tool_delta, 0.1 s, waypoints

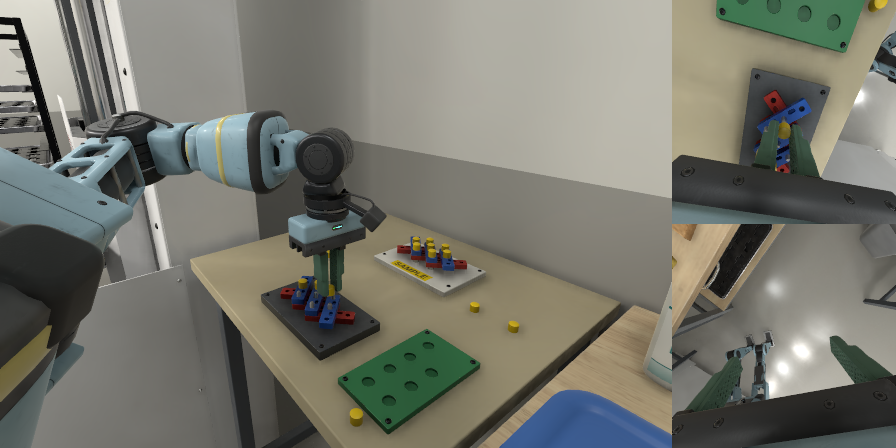R 102 92 -374, 0 100 0, 1 0 -100, 110. L -16 307 523, 0 100 0, -81 0 -59, 15. Base. Camera 388, -1 36 93, 100 2 0

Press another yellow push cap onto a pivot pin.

R500500500 L500500509500500499485
